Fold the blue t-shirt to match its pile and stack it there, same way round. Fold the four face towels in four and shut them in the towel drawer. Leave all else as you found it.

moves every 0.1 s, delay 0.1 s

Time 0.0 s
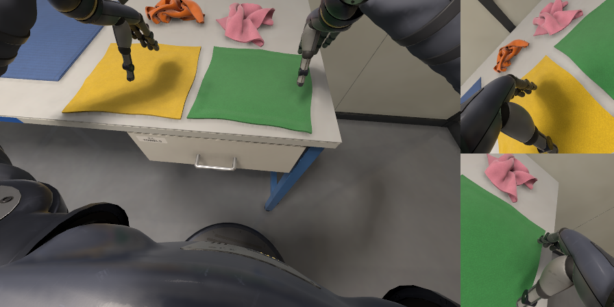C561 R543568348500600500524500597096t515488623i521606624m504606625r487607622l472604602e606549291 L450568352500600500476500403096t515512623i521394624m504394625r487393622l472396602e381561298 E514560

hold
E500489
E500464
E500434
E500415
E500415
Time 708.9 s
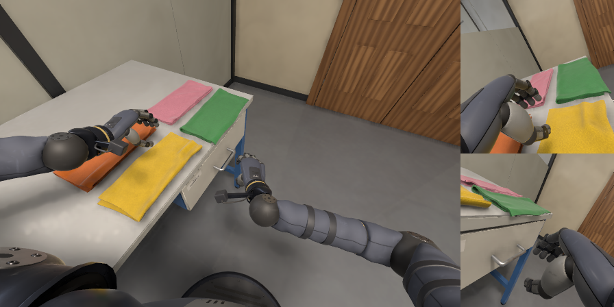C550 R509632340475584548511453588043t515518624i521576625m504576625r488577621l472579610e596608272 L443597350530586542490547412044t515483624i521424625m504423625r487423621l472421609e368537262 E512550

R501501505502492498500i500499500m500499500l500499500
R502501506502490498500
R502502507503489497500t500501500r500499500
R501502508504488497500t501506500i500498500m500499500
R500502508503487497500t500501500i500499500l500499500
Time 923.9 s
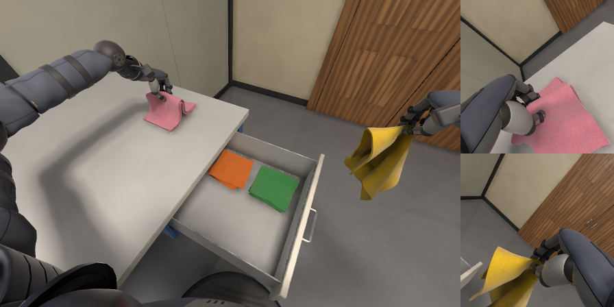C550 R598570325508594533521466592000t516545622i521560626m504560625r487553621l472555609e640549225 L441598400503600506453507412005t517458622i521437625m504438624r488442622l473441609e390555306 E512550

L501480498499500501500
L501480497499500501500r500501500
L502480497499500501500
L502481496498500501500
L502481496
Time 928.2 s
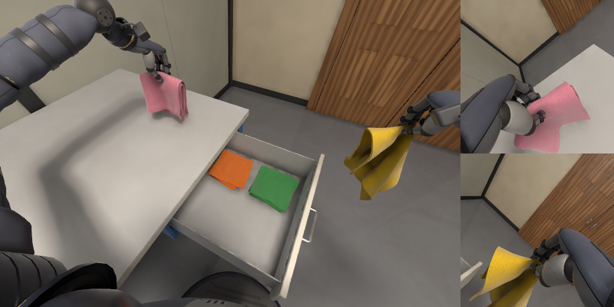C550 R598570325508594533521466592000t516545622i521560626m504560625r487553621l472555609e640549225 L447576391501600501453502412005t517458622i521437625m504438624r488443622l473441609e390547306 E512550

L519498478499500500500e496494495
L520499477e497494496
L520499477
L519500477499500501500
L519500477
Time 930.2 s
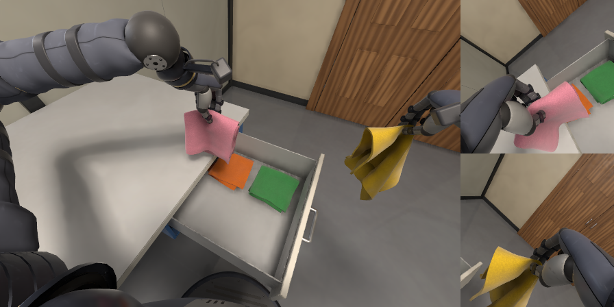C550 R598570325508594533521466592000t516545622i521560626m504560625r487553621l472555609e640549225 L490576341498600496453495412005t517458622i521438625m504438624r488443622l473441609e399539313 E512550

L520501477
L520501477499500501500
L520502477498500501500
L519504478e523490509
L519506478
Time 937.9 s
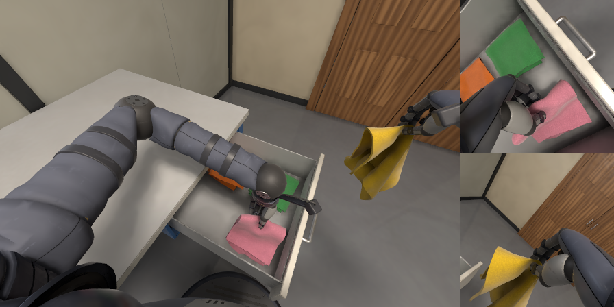C550 R598570325507594533521466592000t516545622i521560626m504560625r487553621l472555609e640549225 L525639299478588457459452423005t517459623i522439625m504440624r488444621l473442609e452565329 E512550

L496485492501500499500l500501500
L496485492501500499500r500501500
L495484493502500499500
L496484493
L496484493502500499500
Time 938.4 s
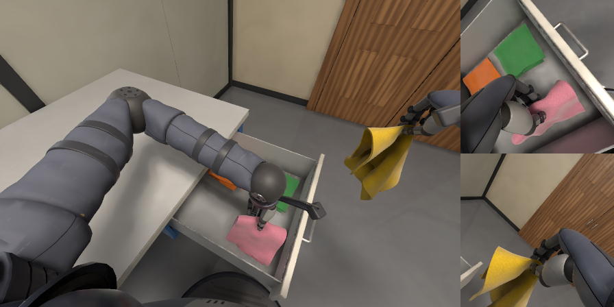C550 R598570325507594533521466592000t516545622i521560626m504560625r487553621l472555609e640549225 L523630295479589460458455421005t517459623i522439626m504440624r487445622l473443609e450561329 E512550

L496484493503500499500
L496485492503500499500e501488501
L496485491502500499500e501487501
L495485491502500499500
L494487489502501499500
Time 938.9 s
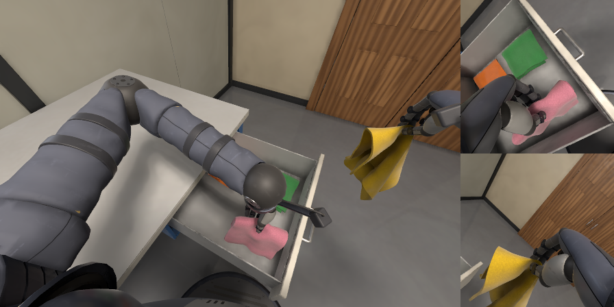C550 R598570325507594533521466592000t516545622i521560626m504560625r487553621l472555609e640549225 L520622291481592465457460419005t517459623i522439626m504440624r487445622l473443609e450555330 E512550

L493492488502500499500
L493497486
L493500487500500500500
L494502489
L496502492
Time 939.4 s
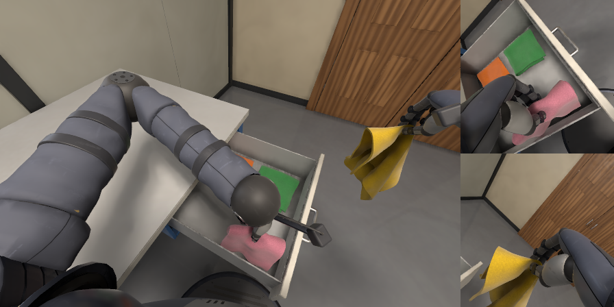C550 R598570325507594533521466592000t516545622i521560626m504560625r487553621l472555609e640549225 L517619284483593467457463418005t517459623i522439626m504440624r487445622l473443609e451553330 E512550

L497502495
L499501497
hold
L500500500
hold
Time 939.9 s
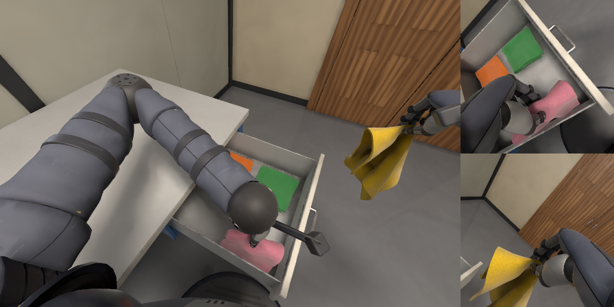C550 R598570325507594533521466592000t516545622i521560626m504560625r487553621l472555609e640549225 L516620282483593467456462418005t517459623i522439626m504440624r487445622l473443609e452554330 E512550

hold
hold
hold
hold
L500502500
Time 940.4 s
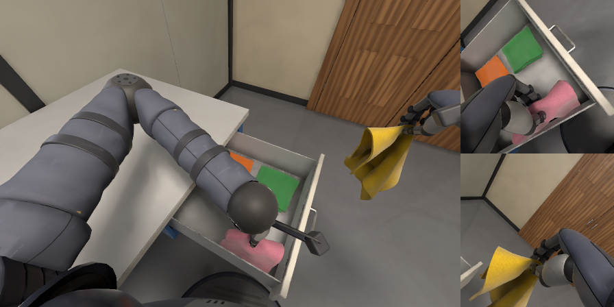C550 R598570325507594533521466592000t516545622i521560626m504560625r487553621l472555609e640549225 L516620282483593467456462418005t517459623i522439626m504440624r487445622l473443609e452554330 E512550

L500504500
L500505500498500501500
L500507500
L500510501497500501500
L500511501497500502500
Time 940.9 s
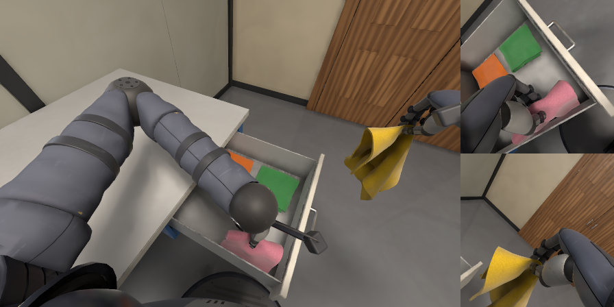C550 R598570325507594533521466592000t516545622i521560626m504560625r487553621l472555609e640549225 L516623282481592465457460419005t517459623i522439626m504440624r487445622l473443609e452556330 E512550

L500512501497500502500
L501512502497500502500
L502510504496500502500t502473487
L504508507497500501500
L505506509498500501500m500508497
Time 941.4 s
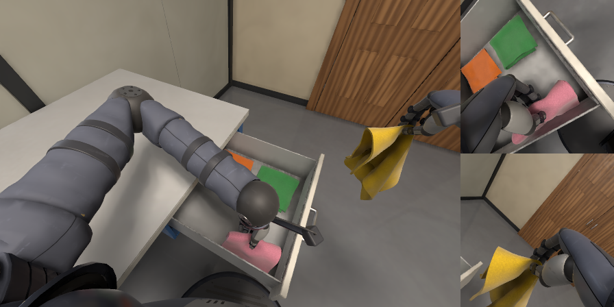C550 R598570325507594533521466592000t516545622i521560626m504560625r487553621l472555609e640549225 L517629283478588459458453422005t517459623i522439626m504440624r487445622l473443609e451560329 E512550

L505504510498500501500
L505503510498500501500r500501500
L505503510
L505503510499500500500e500498500
L506503510498500500500
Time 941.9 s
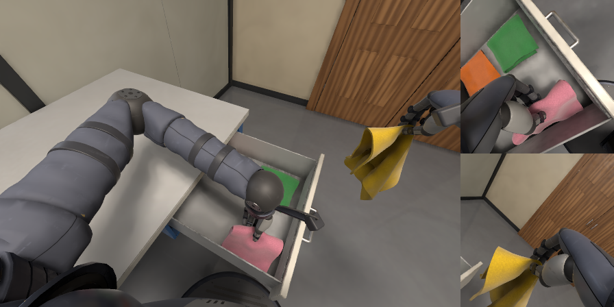C550 R598570325507594533521466592000t516545622i521560626m504560625r487553621l472555609e640549225 L519631289477587456459450424005t517459623i522439626m504440625r487445622l473443609e450562329 E512550

L505503511499500501500
L505502511499500501500
L506502510
L506502510499500500500
L505502510
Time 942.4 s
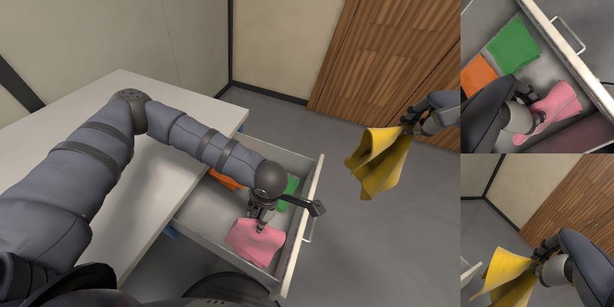C550 R598570325507594533521466592000t516545622i521560626m504560625r487553621l472555609e640549225 L523633294476585454460448425005t517459623i522439626m504440625r487445622l473443609e451562329 E512550

L505503510
L505504509
L505505509
L505507509
L504507508
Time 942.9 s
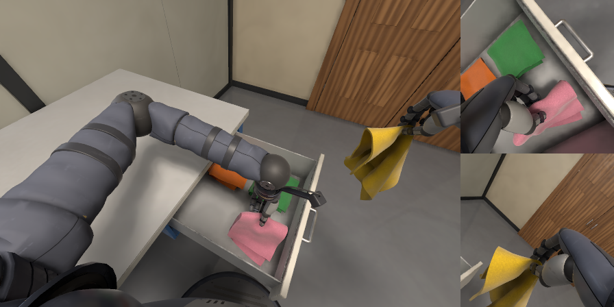C550 R598570325507594533521466592000t516545622i521560626m504560625r487553621l472555609e640549225 L525635300476585454460448425005t517459623i522439626m504440625r487445622l473443609e451563329 E512550

L504508508
L504508507
L503507506
L502506505
L501505503
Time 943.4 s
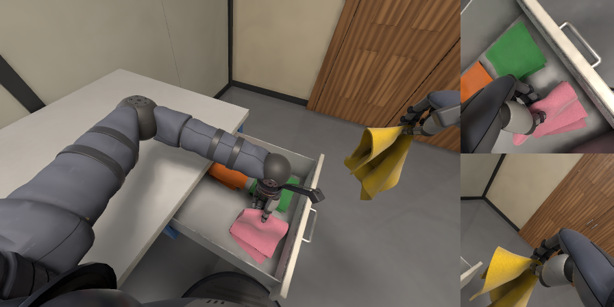C550 R598570325507594533521466592000t516545622i521560626m504560625r487553621l472555609e640549225 L528639304475585454460448425005t517459623i522439626m504440625r487445622l473443609e453565329 E512550

L501503502
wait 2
L500500500
hold
L500500500499500501500
L500498500
